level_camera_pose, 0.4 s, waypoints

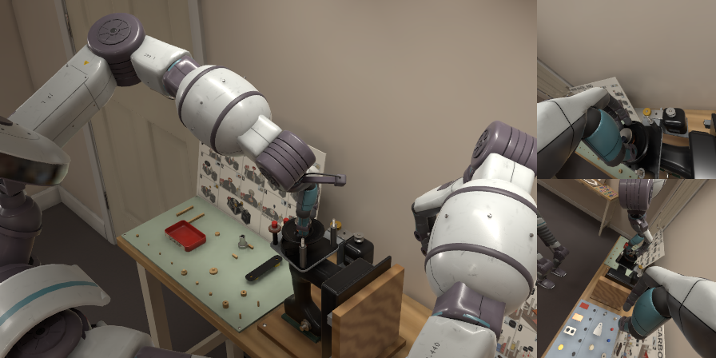R 267 780 898, 10 99 -14, -58 17 80, 4, tips 22 40 153, 24 76 155, 8 54 93. L 39 866 1133, 0 100 1, -14 1 -99, 40, tips 22 -28 153, 34 -88 155, 9 -88 155. Base. Camera 1948, -2 56 83, 100 4 0
R567695474510599486442517580004t500500500i500500500m500500500 L510716533500600501486501401040t500500500i500500500m500500500 B500500500

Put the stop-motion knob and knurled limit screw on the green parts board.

R567695475510599486442517580004i499500500 L509717533499600501486501401037t500498500i500502500m500503500
